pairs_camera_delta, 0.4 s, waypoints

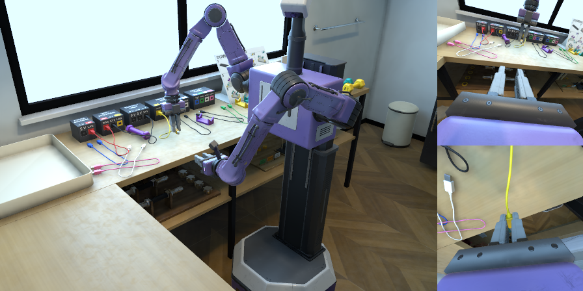R -191 -75 1717, 8 96 27, 91 -19 38, 13. L -65 48 1446, -53 -21 82, 84 -25 48, 24. Base. Camera 801, 0 -89 -45

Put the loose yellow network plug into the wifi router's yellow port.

R: position x=+0 y=+0 z=+0 grip=-13 | L: position x=-63 y=-2 z=+51 rotation rx=+8.2 ry=-14.0 rz=+0.7 | base forward=+0 left=+0 turn_left=+0.0
